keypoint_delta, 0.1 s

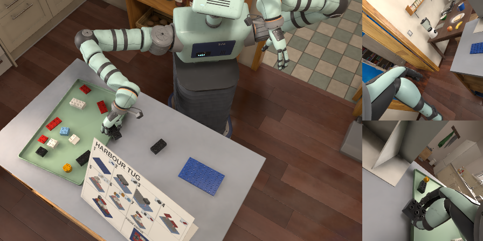R -267 1130 627, -1 100 1, -84 0 -54, 27, tips 12 19 105, 18 57 106, 3 59 105. L 330 865 780, 0 100 0, -52 0 86, 81, tips 13 10 103, 18 -89 104, 3 -90 105. Base. Camera 1199, 0 86 51, 100 0 0

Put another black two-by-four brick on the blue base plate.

R547501479484499498523500500t501515497i499490497m500496499 L500500501500500500500500500t500500500 B500500500
